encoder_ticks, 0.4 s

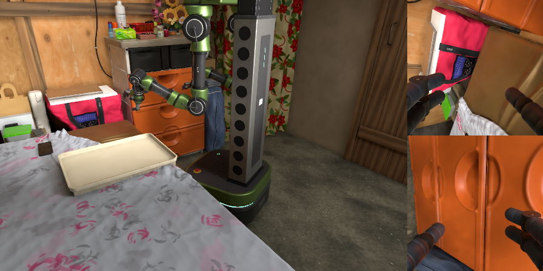R joints -18 -19 131 -7 -101 31, 442 -181 641, 76 -21 -61, 59 -16 79, 70, tips 0 -44 145, 12 43 147, -12 43 147. L joints 23 -6 125 18 -107 -27, 518 288 691, 82 -26 -51, -53 0 -85, 70, tips 0 44 146, 12 -43 146, -12 -43 146. Torso joints 368. Base. Camera -701 1388 1192, 49 -77 -41, -84 -54 0
1846,1828,3536,1971,898,2401,70,0,-44,145,12,43,147,-12,43,147,2312,1980,3468,2251,833,1735,70,0,44,146,12,-43,146,-12,-43,146,368,0,0,2048

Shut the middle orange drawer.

done
